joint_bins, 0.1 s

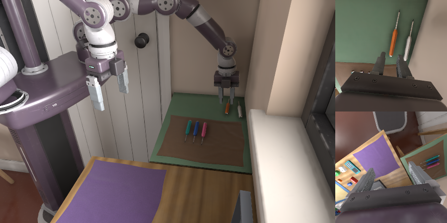R joints -26 7 12 114 0 47 26, 353 -46 1021, 0 0 -100, 0 100 0, 94. L joints 24 56 16 62 2 41 -102, 546 403 824, 9 1 -100, 97 23 9, 33. Torso joints 683. Base. Camera 803 -486 1371, -44 71 -55, 86 50 -3

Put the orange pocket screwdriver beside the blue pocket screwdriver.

128 128 128 128 128 128 128 255 128 131 128 127 128 127 128 89 128 128 128 128
